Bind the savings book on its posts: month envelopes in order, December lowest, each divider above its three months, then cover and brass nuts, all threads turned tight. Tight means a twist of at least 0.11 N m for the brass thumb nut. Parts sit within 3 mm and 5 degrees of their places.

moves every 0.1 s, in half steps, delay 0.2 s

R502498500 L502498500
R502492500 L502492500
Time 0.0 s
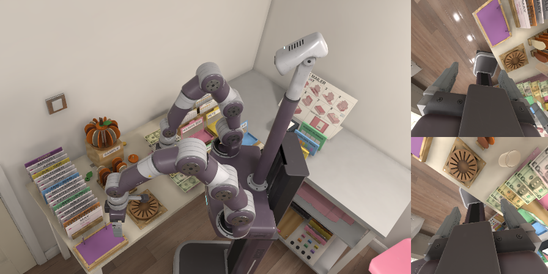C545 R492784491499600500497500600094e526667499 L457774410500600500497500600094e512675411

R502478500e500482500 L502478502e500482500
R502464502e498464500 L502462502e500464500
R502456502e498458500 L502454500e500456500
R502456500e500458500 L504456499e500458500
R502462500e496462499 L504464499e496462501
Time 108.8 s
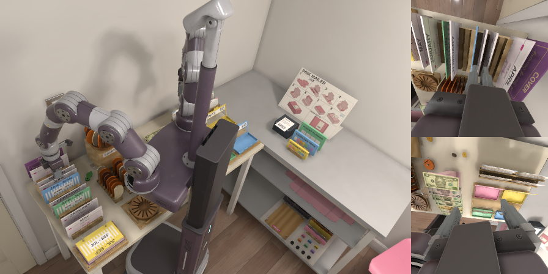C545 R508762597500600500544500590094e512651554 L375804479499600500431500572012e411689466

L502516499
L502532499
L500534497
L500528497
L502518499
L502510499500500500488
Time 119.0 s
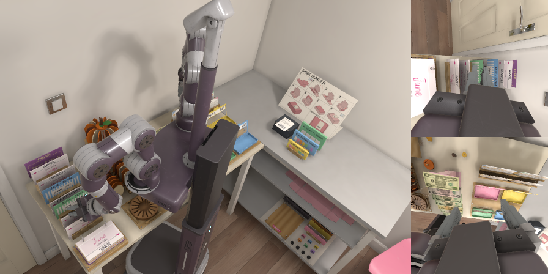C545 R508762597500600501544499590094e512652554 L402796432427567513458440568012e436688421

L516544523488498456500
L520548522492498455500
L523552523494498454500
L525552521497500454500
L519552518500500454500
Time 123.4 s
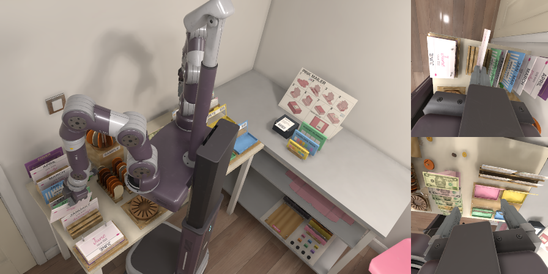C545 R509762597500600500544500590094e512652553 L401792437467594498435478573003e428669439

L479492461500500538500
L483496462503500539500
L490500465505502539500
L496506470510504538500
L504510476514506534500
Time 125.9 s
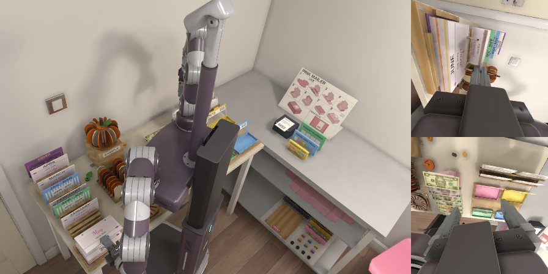C545 R509762596500600500544500590094e512652553 L435820416432521570486402516003e476740372

hold
L497498500
L496498501
hold
hold
hold
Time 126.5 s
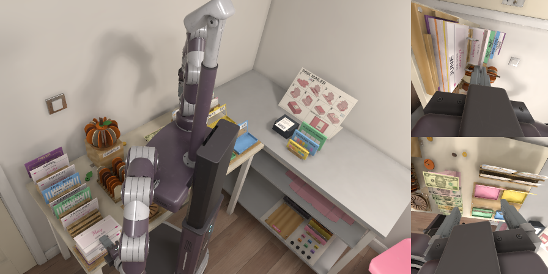C545 R509762596500600501544500590094e512652553 L435820416432521570486402516003e475740372

L498502501
L500506500
L500510500
L500510503
L500510503
L500510500
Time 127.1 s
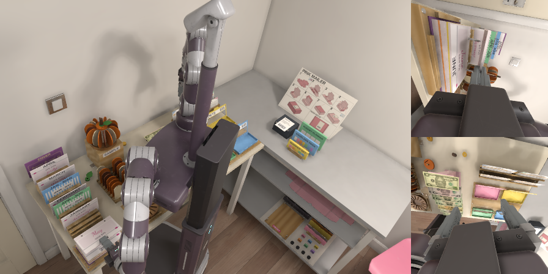C545 R509762596500600501544500590094e512652553 L435822416432521571487402516003e475742373

L498510501
L498510501
L500510500
L500510500
L500510503
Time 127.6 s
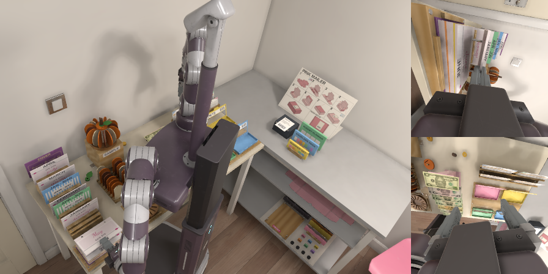C545 R509762596500600500544500590094e512652553 L435825416432521571487402516003e475745373

L498510501
L498512501
L498512501
L500510503
L500510503
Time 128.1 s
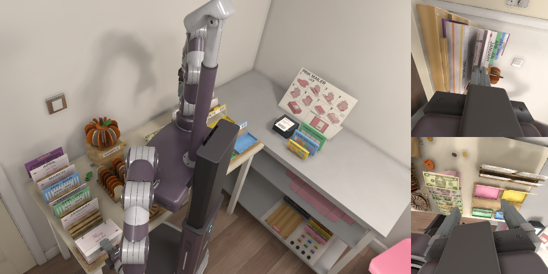C545 R509762596500600501544500590094e512652553 L435828416432521571487402516003e475748374

L498510501502500499510
L498506501502500499509
hold
hold
hold
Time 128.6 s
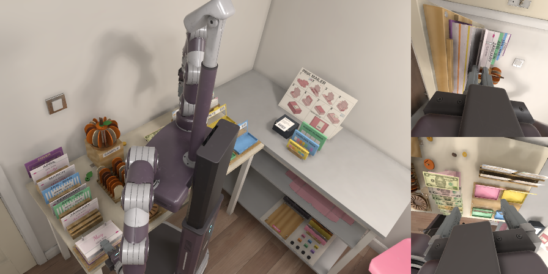C545 R509762596500600501544500590094e512652553 L435830416432520571486402515012e475750374

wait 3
L501500502
hold
hold
L507496492
L516494485
L521492481
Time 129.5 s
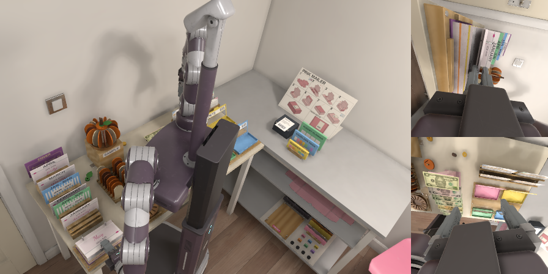C545 R509762596500600501544500590094e512652553 L436830416432520571486402515012e476750374

L518490481
L500476503497500500500
L474458525494498499500
L446434545488494502500
L426418551482488504500
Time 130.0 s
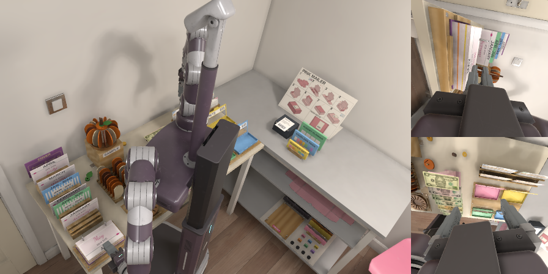C545 R509762596500600501544500590094e512652553 L436824415432522570486402517012e477743373

L411414545474482505500
L403420536468478508500
L406430526465476507500
L410438518462474504500
L416446516460474498500
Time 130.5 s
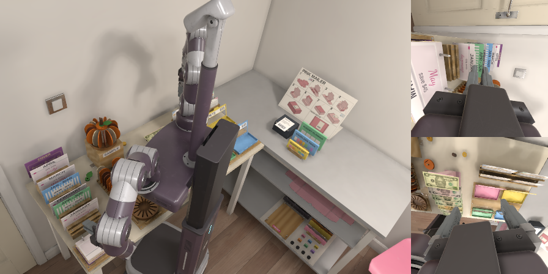C545 R508762596500600501544499590094e512652553 L413803426421535550485409539012e455718379

L422454521459478494500
L425458537462482484500
L425462557466486476500
L432472585474492467500
L442482607485496461500
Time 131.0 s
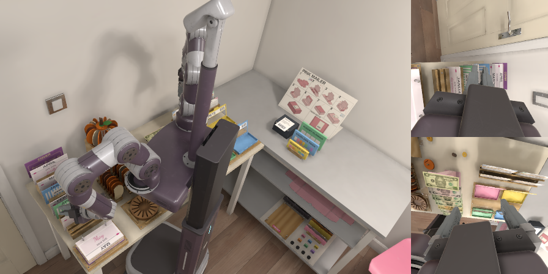C545 R508762596500600501544499590094e512652553 L391791434420557519466431564012e423692414

L453492614492498458500
L463502614497502454500
L468510607498502453500
L471516599497502454500
L471518592494504454500
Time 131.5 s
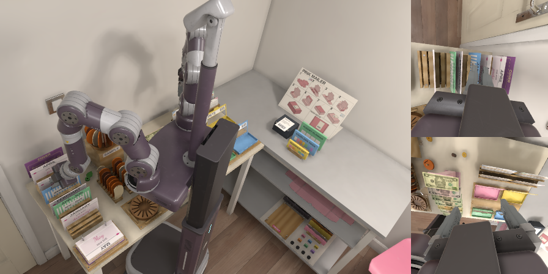C545 R508762597500600500544500590094e512652553 L378791465449585512442456569012e420674454

L467518587493504452500
L456518583490502455500
L447516578486502457500
L449510555490500467500
L460506537492500481500
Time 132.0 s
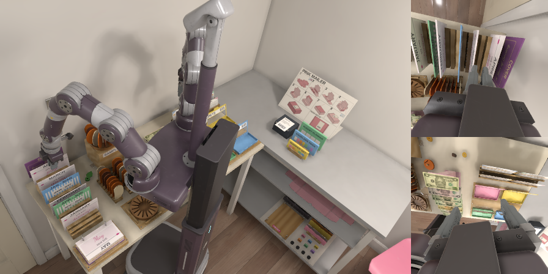C545 R508762597500600500544500590094e512652553 L367796489490599504431491572012e411684470

L478502515495502491500
hold
hold
hold
hold
